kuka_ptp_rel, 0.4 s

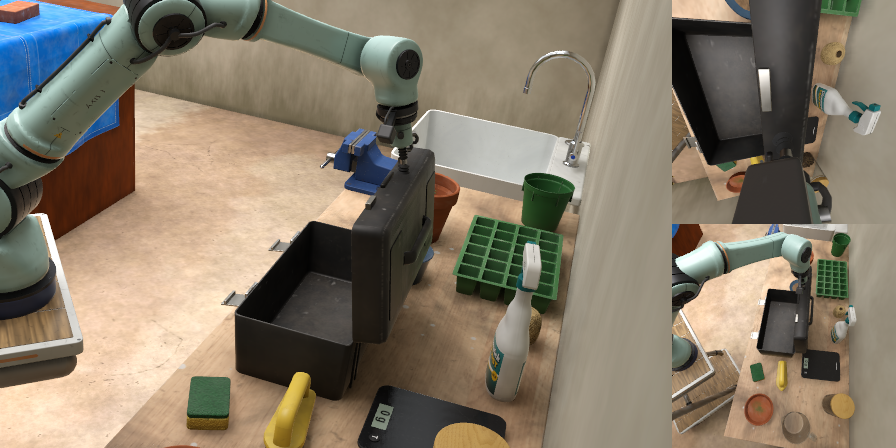R joints 30 36 37 80 -31 60 -50, 919 -229 335, 22 -12 -97, 85 -46 25, 0. Camera 224 -1279 841, 43 79 -45, 90 -42 11

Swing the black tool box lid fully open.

PTP_REL {A1 -1.07, A2 13.12, A3 3.93, A4 -24.33, A5 2.70, A6 18.20, A7 -8.52}
